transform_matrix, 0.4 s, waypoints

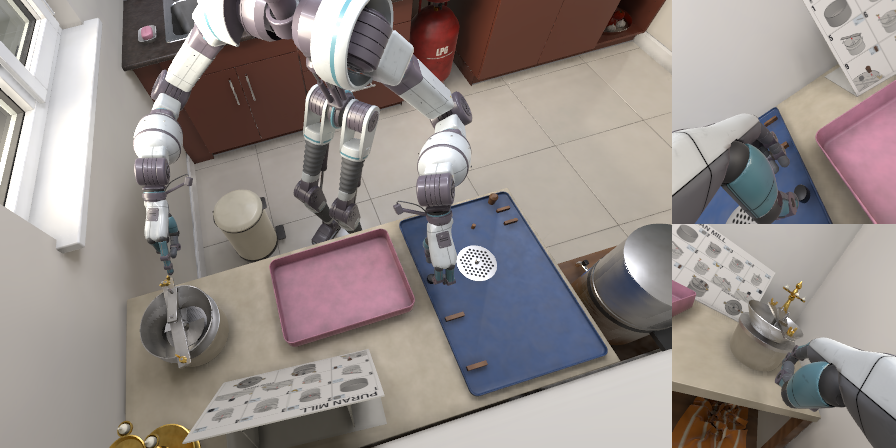R 656 -118 102, 22 14 -97, 83 50 26, 0, tips 45 96 117, 40 136 150, 8 50 80. L 285 588 95, 0 0 -100, -65 -76 0, 40, tips 21 -28 153, 30 -88 154, 6 -88 155. Base. Camera 752 675 1113, -37 -35 -86, -56 83 -9
right matrix: -0.520 0.826 0.217 0.656 0.854 0.502 0.137 -0.118 0.004 0.257 -0.966 0.102; gripper: 0.000; thumb: 0.045 0.096 0.117; index: 0.040 0.136 0.150; middle: 0.008 0.050 0.080
left matrix: 0.757 -0.654 -0.002 0.285 -0.654 -0.757 0.000 0.588 -0.002 0.001 -1.000 0.095; gripper: 0.040; thumb: 0.021 -0.028 0.153; index: 0.030 -0.088 0.154; middle: 0.006 -0.088 0.155
base: 0.000 0.000 0.000

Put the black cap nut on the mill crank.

right index: 0.040 0.136 0.149
left matrix: 0.757 -0.654 -0.002 0.283 -0.654 -0.757 0.000 0.588 -0.002 0.001 -1.000 0.028
